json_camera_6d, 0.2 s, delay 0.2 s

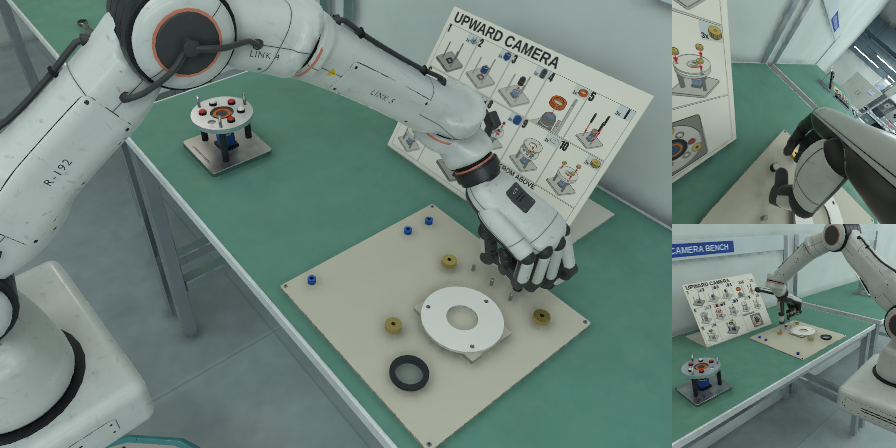R 290 86 926, 6 77 63, 78 36 -51, 13, tips 24 42 154, 24 91 156, 9 61 106, -14 57 93, -30 56 84. Camera 720, 0 -73 -68
{"arm": {"position": [0.290, 0.086, 0.926], "rotation": [0.625, -0.526, 0.578, 0.778, 0.361, -0.513], "gripper": 0.013, "thumb": [0.024, 0.042, 0.154], "index": [0.024, 0.091, 0.156], "middle": [0.009, 0.061, 0.106], "ring": [-0.014, 0.057, 0.093], "little": [-0.030, 0.056, 0.084]}}

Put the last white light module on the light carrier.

{"arm": {"position": [0.290, 0.089, 0.929], "rotation": [0.622, -0.529, 0.577, 0.780, 0.352, -0.518], "gripper": 0.013, "thumb": [0.024, 0.042, 0.154], "index": [0.024, 0.091, 0.156], "middle": [0.009, 0.061, 0.106], "ring": [-0.014, 0.057, 0.093], "little": [-0.030, 0.056, 0.084]}}
